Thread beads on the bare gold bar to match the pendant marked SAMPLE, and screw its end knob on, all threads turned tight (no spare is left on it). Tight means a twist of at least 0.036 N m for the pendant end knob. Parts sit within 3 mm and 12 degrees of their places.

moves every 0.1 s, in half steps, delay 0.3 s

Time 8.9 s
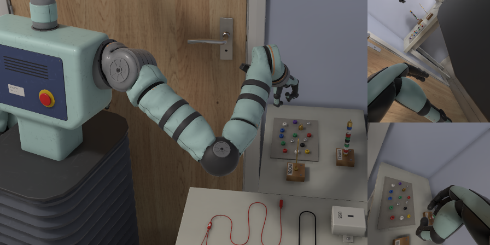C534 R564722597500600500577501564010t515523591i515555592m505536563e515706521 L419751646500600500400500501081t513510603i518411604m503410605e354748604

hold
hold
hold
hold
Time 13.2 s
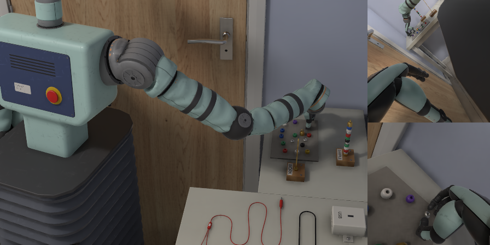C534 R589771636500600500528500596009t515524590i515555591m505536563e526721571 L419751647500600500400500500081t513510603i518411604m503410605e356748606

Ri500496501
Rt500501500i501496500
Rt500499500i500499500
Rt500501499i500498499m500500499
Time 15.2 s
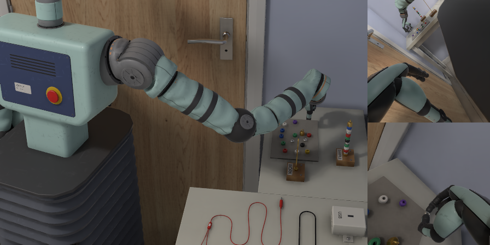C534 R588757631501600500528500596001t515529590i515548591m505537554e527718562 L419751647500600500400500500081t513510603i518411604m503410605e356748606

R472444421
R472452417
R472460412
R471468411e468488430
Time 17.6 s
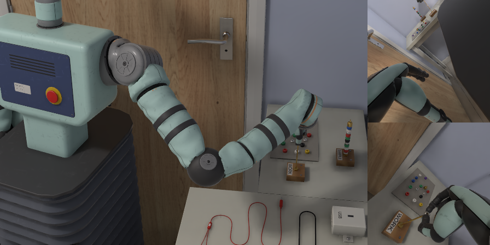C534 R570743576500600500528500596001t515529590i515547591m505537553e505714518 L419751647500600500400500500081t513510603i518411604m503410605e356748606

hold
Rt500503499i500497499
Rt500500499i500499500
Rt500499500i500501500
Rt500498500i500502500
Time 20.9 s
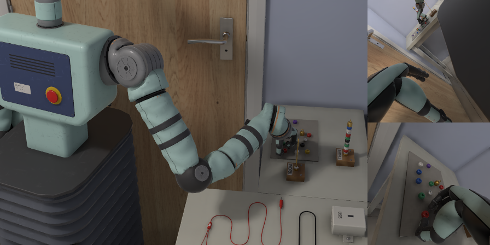C534 R566771601500600500570500572012t515522590i514557591m505537562e497733534 L419751647500600500400500500081t513510603i518411604m503410605e356748606

Rt500502500i500498500
Rt500504501i501496501
hold
Rt500503500i501496500
Rt500502500i500495500
Rt500502500i500495500
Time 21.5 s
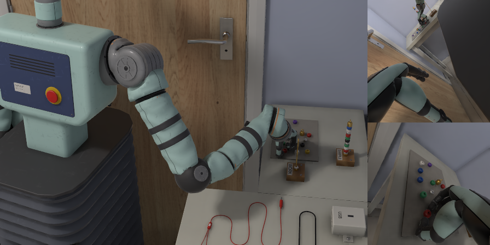C534 R566771601500600500570500572008t515525591i515554591m505537562e497733534 L419751647500600500400500500081t513510603i518411604m503410605e356748606

Rt500498500i499500500
Rt500501499i500499499m500500499
Rm500500497
Rt500503499i500498499
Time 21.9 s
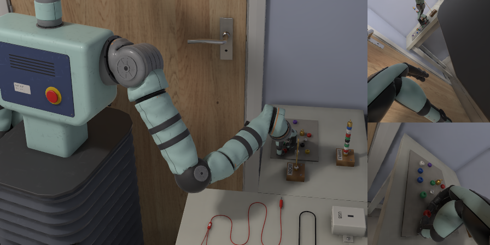C534 R566771601500600500570500572004t515526591i515550592m505537562e497733534 L419751647500600500400500500081t513510603i518411604m503410605e356748606

Ri500497499m500500497
Rm500500497
hold
R497494499t500503499m500500498
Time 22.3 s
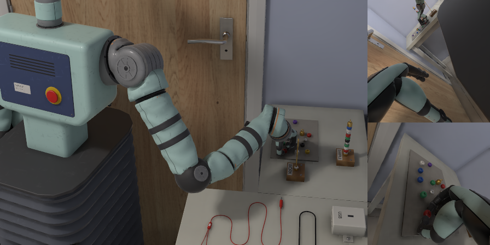C534 R566771601500600500570500572004t515527590i515550591m505537559e497733534 L419751647500600500400500500081t513510603i518411604m503410605e356748606

R497482499
R499466498
R499448494
R500430488e519480484
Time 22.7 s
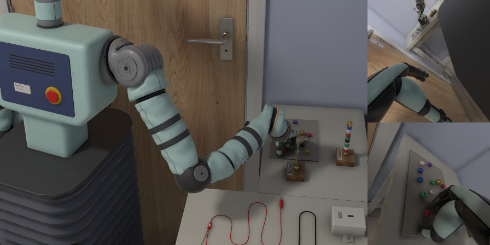C534 R566771601500600500570500572004t514527590i515549591m505537556e497733534 L419751647500600500400500500081t513510603i518411604m503410605e356748606

R502414480
R503406470
R504408456
R506416443e512452458
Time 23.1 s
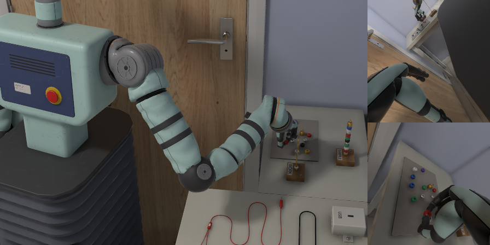C534 R566758599501600500570499572003t514527590i515549591m505537556e501728530 L419751647500600500400500500081t513510603i518411604m503410605e356748606

R511436431e497462460
R512458426e487470461
R509480437e484484472
R506496455e484496484
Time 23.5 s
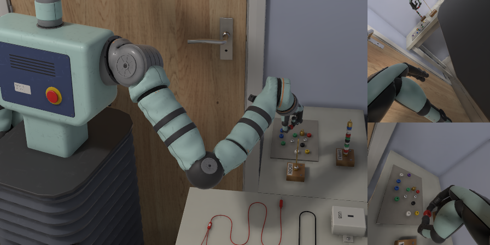C534 R567741590501600500570499572003t514527590i515549591m505537556e504720522 L419751647500600500400500500081t513510603i518411604m503410605e356748606

R502500476e491498493
hold
hold
hold
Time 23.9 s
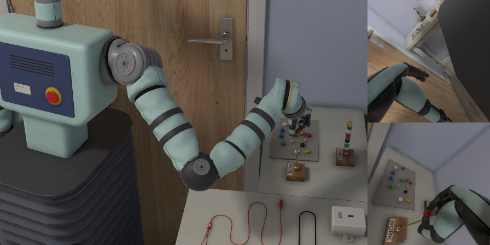C534 R570736576500600501569499572003t514527590i515549591m505537556e501716516 L419751647500600500400500499081t513510603i518411604m503410605e356748606

hold
hold
R499510503
R500522504
R499520503
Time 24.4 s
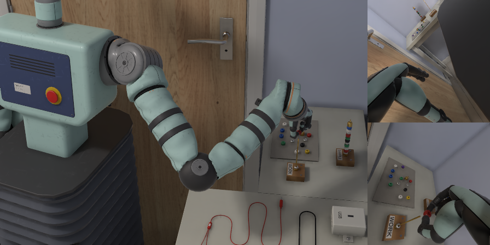C534 R570736575500600500570500572003t514527590i515549591m505537556e500716516 L419751647500600500400500500081t513510603i518411604m503410605e356748606

R500514500
R497514499
R497516499
R498510501
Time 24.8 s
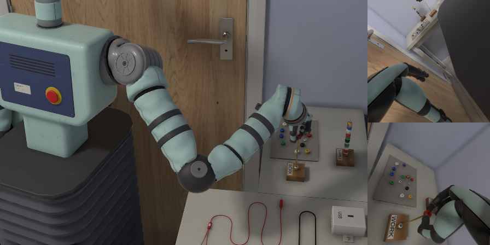C534 R570741576500600500570500572003t514527590i515549591m505537556e499718517 L419751647500600500400500500081t513510603i518411604m503410605e356748606

hold
hold
hold
R497496499t500501500i500499500
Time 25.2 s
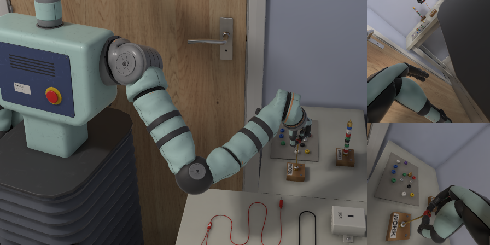C534 R570744576500600500570500572003t514527590i515549591m505537556e498720518 L419751647500600500400500500081t513510603i518411604m503410605e356748606

Rt500500499i500499500
Rt500499500i500501500
Rt500498500i500502500
Rt500498500i500503499
Rt500497500i500503500
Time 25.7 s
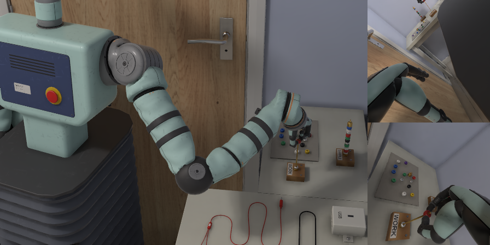C534 R570744576500600500570500572005t514526590i515550591m505537556e498720518 L419751647500600500400500500081t513510603i518411604m503410605e356748606

Ri499504500m500500502
Rm500500504
R498484501i499503500m500500505
R498464501m500500504
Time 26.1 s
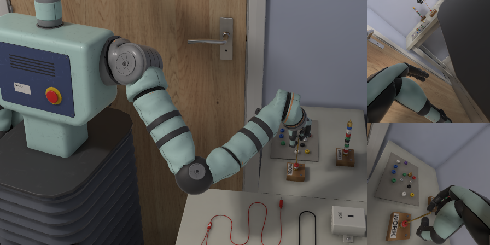C534 R570744576500600500570500572009t514523590i515554591m505537556e498720518 L419751647500600500400500500081t513510603i518411604m503410605e356748606

R499462505500508500500e514486496
R500476512500522500500e510498506
R503488521500532500500m500500501
R502496527500534500500
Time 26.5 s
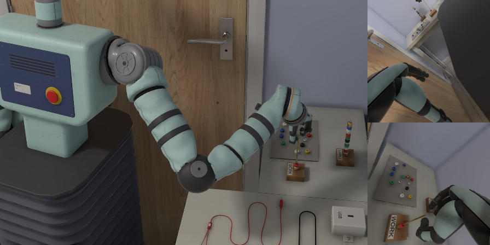C534 R570739576500600500571500570011t514523590i514557591m505536562e500717517 L419751647500600500400500500081t513510603i518411604m503410605e356748606

R501502530500534500500
R503508528500534500500
R504512526500534500500
R503514524500534500500
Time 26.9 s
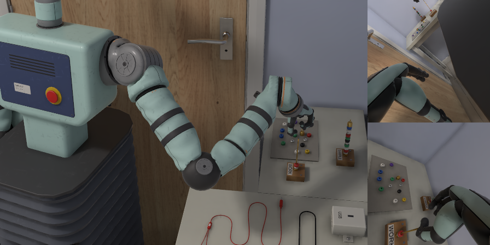C534 R571738582500600500587500550011t514523590i514557591m505536562e503718520 L419751647500600500400500500081t513510603i518411604m503410605e356748606

R501516525500534500500
R502516522499534498500e506528538
R502518520499534498500e505530541
R500520521500534500500
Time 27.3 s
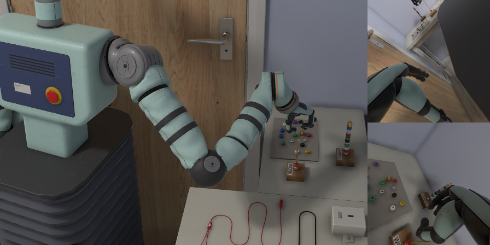C534 R572742587499600500597500525011t514523590i514557591m505536562e506721526 L419751647500600500400500500081t513510603i518411604m503410605e356748606

R499520519502534499500
R500522516500534500500
R502522515500534500500
R500522516499534498500
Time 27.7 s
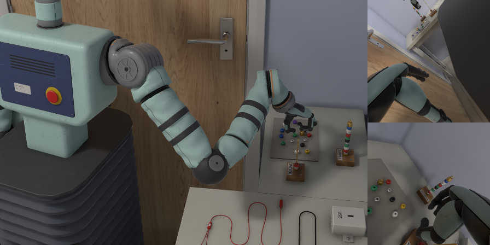C534 R573747592500600500600500498011t514523590i514557591m505536562e507728535 L419751647500600500400500499081t513510603i518411604m503410605e356749606

R499524514499534498500
R500524512500534500500
R500524512500534500500
R500524512500534500500
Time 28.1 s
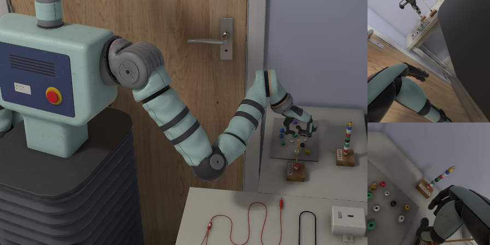C534 R573752595500600500597500475011t514523590i514557591m505536562e507732544 L419751647500600500400500500081t513510603i518411604m503410605e356748606

R499522510499532498500
R498516508499532498500e494510545
R498508504500526500500
R498500501500512500500
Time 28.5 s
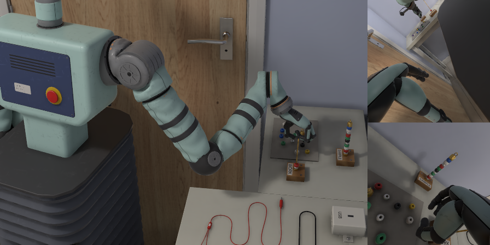C534 R574759598500600500586500448011t514523590i514557591m505536562e504738558 L419751647500600500400500500081t513510603i518411604m503410605e356748606

hold
R497496499
hold
R497508499
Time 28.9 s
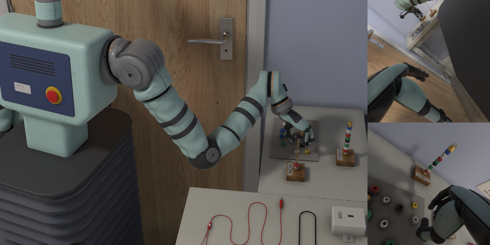C534 R574761599500600500579500438011t514523590i514557591m505536562e504739563 L419751647500600500400500500081t513510603i518411604m503410605e356748606

R495532499
R495542499
R496532498
R498520497
R497510499
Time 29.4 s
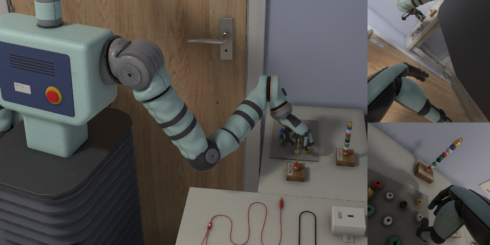C534 R574766599500600500579500438011t514523590i514557591m505536562e503739562 L419751647500600500400500500081t513510603i518411604m503410605e356748606

R497504499
hold
hold
Rt500502501i500498501
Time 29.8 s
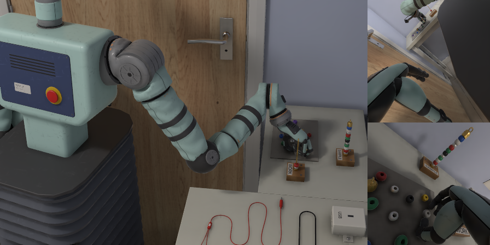C534 R574771598500600500579500438011t514523590i514557591m505536562e503739560 L419751647500600500400500500081t513510603i518411604m503410605e356748606

Rt501505501i501496501
Rt501504500
Ri500495500
Rt500502500i500495500
Ri500495500
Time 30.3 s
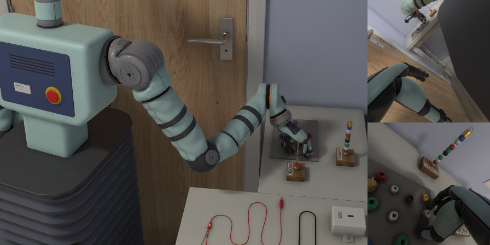C534 R574771598500600500579500438006t515526591i515553592m505536562e503739560 L419751647500600500400500500081t513510603i518411604m503410605e356748606

Rt500498500i500499500
Rt500500499i500499499m500500498
Rt500501498m500500497
Rt500503498i500497499
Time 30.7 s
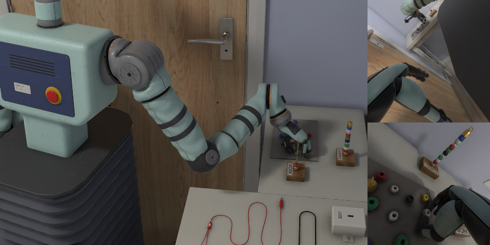C534 R574771598500600500579500438004t515527591i515550592m505536562e503739560 L419751647500600500400500500081t513510603i518411604m503410605e356748606

Rt500503499m500500497
hold
Rm500500497
R497494499
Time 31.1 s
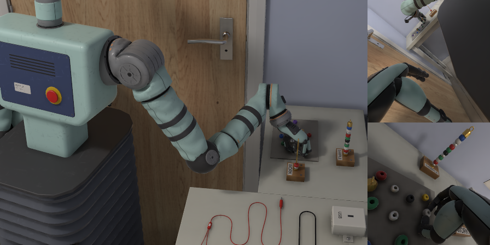C534 R574771598500600500579500438004t515527589i515549591m505536560e503739560 L419751647500600500400500500081t513510603i518411604m503410605e356748606

R497482499i500498500e505498497
R499468498500498500500
R497448495500490500500m500500501
R494430490500482500500t501502500
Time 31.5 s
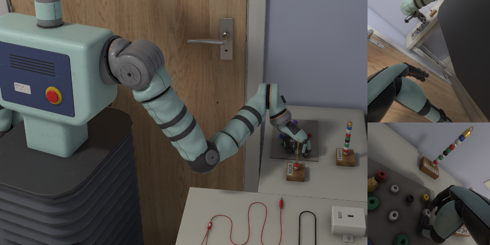C534 R574770598500600500579500439003t514527590i515549591m505536556e503739560 L419751647500600500400500500081t513510603i518411604m503410605e356748606

R493416481500478500500e506492483
R493408472500478500500e509490483
R493408460500478500500e506492483
R490416448500478500500t500503499i501497498e503494477
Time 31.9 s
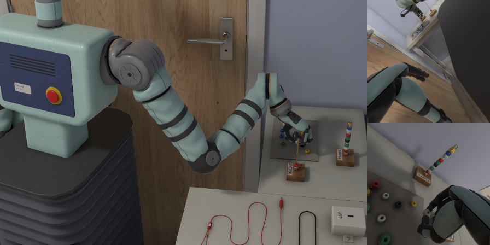C534 R573756596500600500586500448003t515527590i515549592m505536557e504738557 L419751647500600500400500500081t513510603i518411604m503410605e356748606

R487434434498478501500e496492458
R485454427498478501500i501496499m500500499
R487478438500478500500
R490494455500480500500
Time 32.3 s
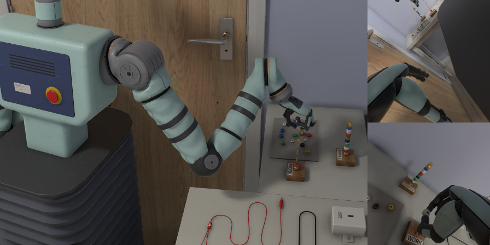C534 R571738585500600500593500464003t515527590i516549591m505536557e504736551 L419751647500600500400500500081t513510603i518411604m503410605e356748606

R496498477i500497498
R499498494
hold
Ri500498499m500500501
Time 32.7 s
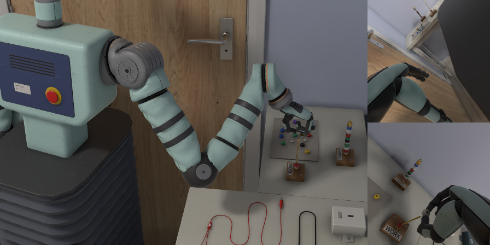C534 R569736575500600500597500477003t515527590i516549592m505536556e501734539 L419751647500600500400500500081t513510603i518411604m503410605e356748606

R497498499500498500500
R497510499
R500520500
R500518500
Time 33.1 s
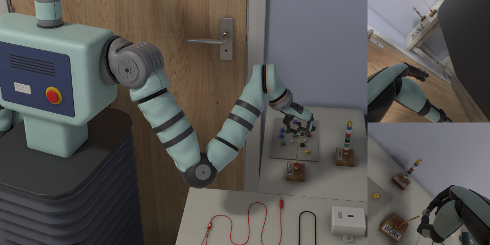C534 R569736575500600500597500478003t515527590i515549592m505536557e501734539 L419751647500600500400500500081t513510603i518411604m503410605e356748606

R499514498
R497514499
R497516499
R497510499
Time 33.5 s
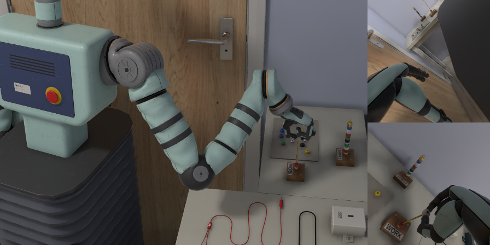C534 R570741575500600500597500478003t515527590i515549592m505536557e499734537 L419751647500600500400500500081t513510603i518411604m503410605e356748606

hold
hold
Rt500502499
Rt500501500i500499500
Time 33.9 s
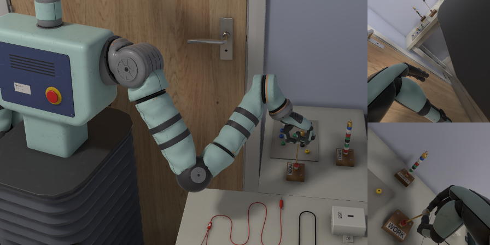C534 R570744575500600500597500478003t515527590i515549592m505536557e497734536 L419751647500600500400500500081t513510603i518411604m503410605e356748606

Rt500499500i500501500
Rt500499500
Rt500498500i500502500
Rt500497500i500503500
Rt500495500i499506500m500500501
Rt500497500m500500503
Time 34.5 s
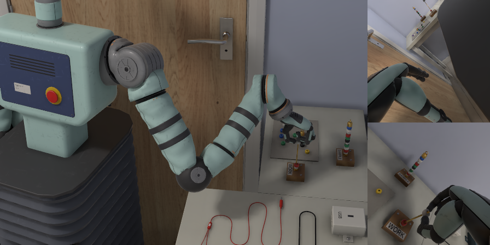C534 R570744575500600500597500478005t515526591i515550592m505536557e497734536 L419751647500600500400500500081t513510603i518411604m503410605e356748606

Rt500499500m500500504
hold
R498494501m500500502
R498476501
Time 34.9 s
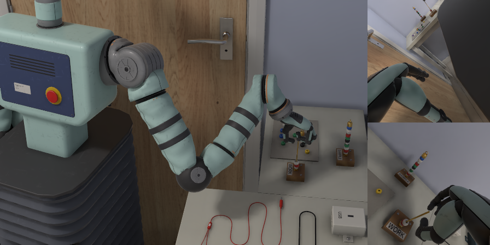C534 R570744575500600500597500478012t515522591i514556592m505536559e497734536 L419751647500600500400500500081t513510603i518411604m503410605e356748606

R498458504m500500501
R494468529e523500528
R491486556499502498500
R490508573
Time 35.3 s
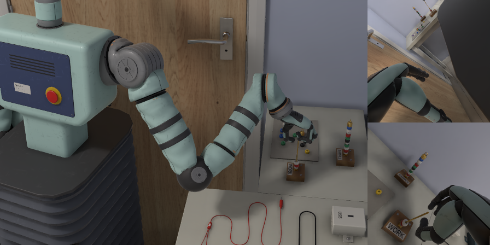C534 R570740575500600501597500478012t515522591i514557592m505536562e499734538 L419751647500600500400500500081t513510603i518411604m503410605e356748606

R489526583
R488540582
R488550574e503508528
R488560567e503504517
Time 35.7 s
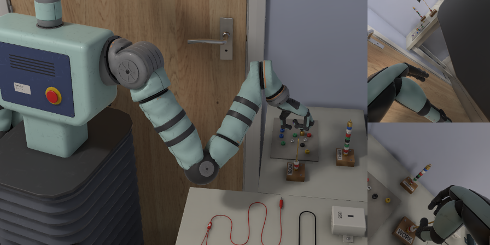C534 R568740588500600500597499477012t515522591i514557592m505536562e503737549 L419751647500600500400500500081t513510603i518411604m503410605e356748606

R491564559503502501500e500502516
R492554542e500502512
R493540527e499502503
R495520512
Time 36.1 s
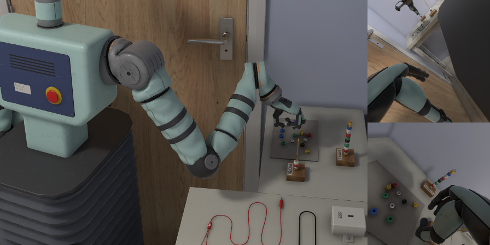C534 R566753604500600499597500476012t515522591i514557592m505536562e503738555 L419751647500600500400500500081t513510603i518411604m503410605e356748606

R497502502
hold
hold
R496518498
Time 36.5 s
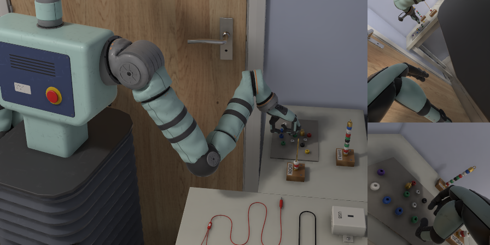C534 R566761610500600500597500476012t515522591i514557592m505536562e503738556 L419751647500600500400500500081t513510603i518411604m503410605e356748606

R496540498
R497538499
R497528499
R497516499
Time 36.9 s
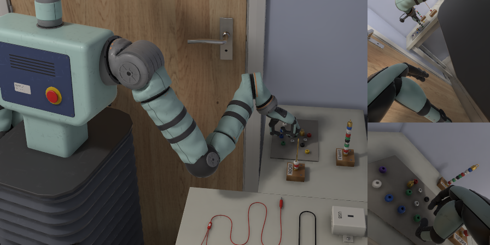C534 R565766610500600500597500476012t515522591i514557592m505536562e502738554 L419751647500600500400500500081t513510603i518411604m503410605e356748606

R497508499
hold
hold
Rt500503500i500497500
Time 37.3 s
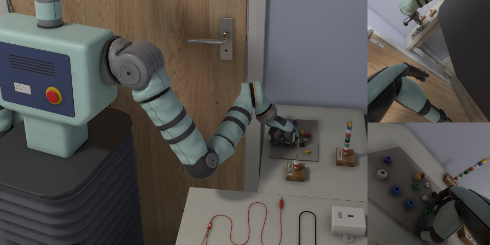C534 R565771610500600500597500476012t515522591i514557592m505536562e502739553 L419751647500600500400500500081t513510603i518411604m503410605e356748606

Rt500505500i501495500
hold
Ri501495500
Ri500495500
Rt500498500i500499500
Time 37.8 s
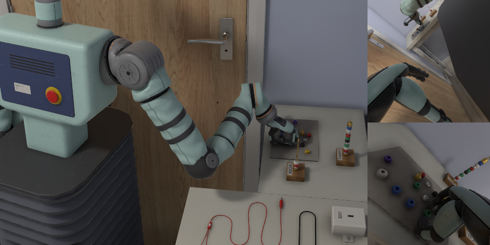C534 R565771610500600500597500476007t515525591i515553591m505536562e502738553 L419751647500600500400500500081t513510603i518411604m503410605e356748606

Rt500499499i500499499m500500499
Rt500501499m500500497
Rt500503498i500498499
Rt500503499m500500497
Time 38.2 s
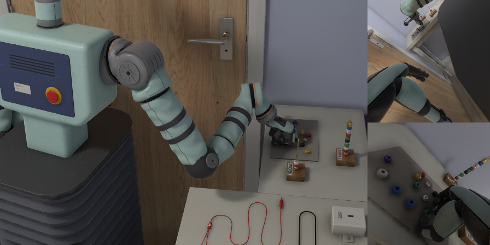C534 R565771610500600500597500476005t515526591i515550591m505536562e502738553 L419751647500600500400500500081t513510603i518411604m503410605e356748606

Ri500498500m500500497
hold
Ri500497500m500500498
R497494499
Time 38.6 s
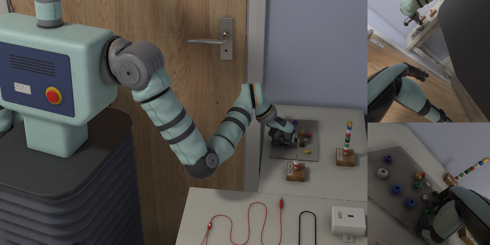C534 R565771610500600500597500476004t515527590i515550591m506536559e502738553 L419751647500600500400500500081t513510603i518411604m503410605e356748606

R497484499t500503499m500501499
R498468497i501497498e505496501
R499450494e506496503
R500434488e504500507
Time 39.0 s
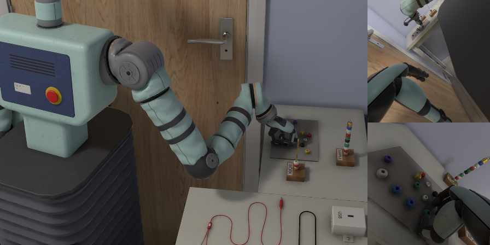C534 R565771610500600500597500476004t515527590i515549592m506536556e502739553 L419751647500600500400500500081t513510603i518411604m503410605e356748606

R500422477e502500508
R501414467e502500508
R503416454
R506422443497498499500
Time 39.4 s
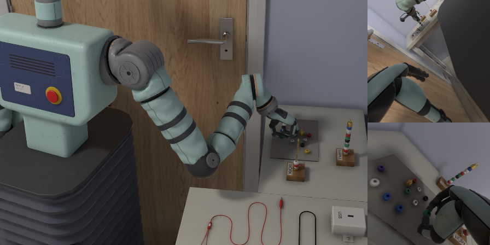C534 R566759608500600501597500476004t514527590i516549591m506537556e503738554 L419751647500600500400500500081t513510603i518411604m503410605e356748606

R508434430
R507448422e502492468
R508464419e498488453
R509478421
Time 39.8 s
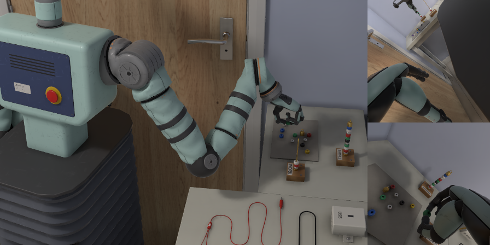C534 R567742597500600501597500477004t514527590i516549591m506537556e503738553 L419751647500600500400500500081t513510603i518411604m503410605e356748606

R506490436
R502498457
R500500477
hold
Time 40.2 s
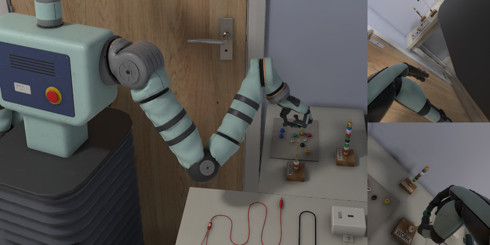C534 R569736579500600500597500477004t514527590i516549591m506537556e502735543 L419751647500600500400500500081t513510603i518411604m503410605e356748606

hold
hold
R498496501500498500500
R498498501
